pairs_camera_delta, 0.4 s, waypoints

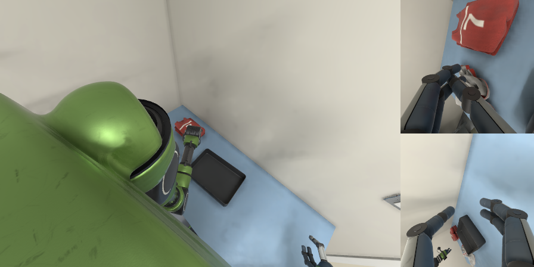R 483 491 646, 18 -27 94, -12 95 30, 46, tips 0 -32 145, 12 31 147, -12 31 147. L -92 31 1017, -44 -6 90, 60 72 35, 0, tips 0 -30 138, 12 -20 152, -12 -9 148. Base. Head 48 52. Camera 1823, 0 -62 -79

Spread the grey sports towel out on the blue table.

R: position x=+0 y=+0 z=+0 grip=-1 thumb thumb_x=+0 thumb_y=+0 thumb_z=+0 index index_x=+0 index_y=+0 index_z=+0 middle middle_x=+0 middle_y=+0 middle_z=+0 | L: position x=+0 y=+0 z=+0 grip=+91 thumb thumb_x=+0 thumb_y=+87 thumb_z=+15 index index_x=+0 index_y=-46 index_z=-5 middle middle_x=+0 middle_y=-55 middle_z=-3 | head pan=-0.1 tilt=+0.0
